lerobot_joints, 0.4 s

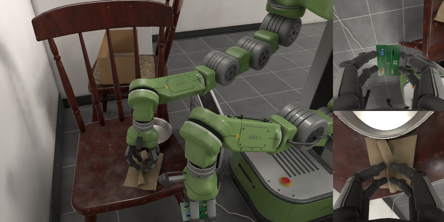R joints -23 72 6 24 141 117 10, 692 62 462, 9 4 -100, -90 44 -6, 7, tips 18 -12 145, 18 11 145, -18 11 145, -18 -10 145. L joints 11 30 74 12 68 -157 137, 600 298 523, 0 0 -100, -17 -99 0, 46, tips 18 30 147, 18 -32 146, -18 -31 146, -18 31 146. Torso joints 160. Camera 770 635 1100, -22 -77 -60, -96 28 -1
{"right_j1.pos": -23.0, "right_j2.pos": 71.6, "right_j3.pos": 5.9, "right_j4.pos": 23.5, "right_j5.pos": 140.7, "right_j6.pos": 117.1, "right_j7.pos": 9.8, "right_grip.pos": 5, "right_thumb_x.pos": 18.2, "right_thumb_y.pos": -12.1, "right_thumb_z.pos": 145.4, "right_index_x.pos": 18.4, "right_index_y.pos": 10.7, "right_index_z.pos": 144.8, "right_middle_x.pos": -18.4, "right_middle_y.pos": 11.0, "right_middle_z.pos": 144.6, "right_ring_x.pos": -18.4, "right_ring_y.pos": -9.9, "right_ring_z.pos": 144.6, "left_j1.pos": 10.8, "left_j2.pos": 29.9, "left_j3.pos": 73.8, "left_j4.pos": 12.3, "left_j5.pos": 67.8, "left_j6.pos": -157.0, "left_j7.pos": 137.3, "left_grip.pos": 36, "left_thumb_x.pos": 18.4, "left_thumb_y.pos": 30.1, "left_thumb_z.pos": 146.6, "left_index_x.pos": 18.4, "left_index_y.pos": -31.6, "left_index_z.pos": 146.3, "left_middle_x.pos": -18.4, "left_middle_y.pos": -31.1, "left_middle_z.pos": 146.3, "left_ring_x.pos": -18.4, "left_ring_y.pos": 30.7, "left_ring_z.pos": 146.2, "t1.pos": 160.4}

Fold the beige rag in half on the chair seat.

{"right_j1.pos": -23.0, "right_j2.pos": 71.6, "right_j3.pos": 5.9, "right_j4.pos": 23.6, "right_j5.pos": 140.7, "right_j6.pos": 117.2, "right_j7.pos": 9.8, "right_grip.pos": 20, "right_thumb_x.pos": 18.2, "right_thumb_y.pos": -20.7, "right_thumb_z.pos": 146.0, "right_index_x.pos": 18.4, "right_index_y.pos": 20.6, "right_index_z.pos": 146.4, "right_middle_x.pos": -18.4, "right_middle_y.pos": 20.9, "right_middle_z.pos": 146.2, "right_ring_x.pos": -18.4, "right_ring_y.pos": -20.6, "right_ring_z.pos": 146.2, "left_j1.pos": 10.8, "left_j2.pos": 29.9, "left_j3.pos": 73.9, "left_j4.pos": 12.3, "left_j5.pos": 67.8, "left_j6.pos": -157.0, "left_j7.pos": 137.3, "left_grip.pos": 25, "left_thumb_x.pos": 18.4, "left_thumb_y.pos": 24.9, "left_thumb_z.pos": 145.2, "left_index_x.pos": 18.4, "left_index_y.pos": -22.7, "left_index_z.pos": 144.8, "left_middle_x.pos": -18.4, "left_middle_y.pos": -23.5, "left_middle_z.pos": 144.7, "left_ring_x.pos": -18.4, "left_ring_y.pos": 23.4, "left_ring_z.pos": 144.7, "t1.pos": 160.4}
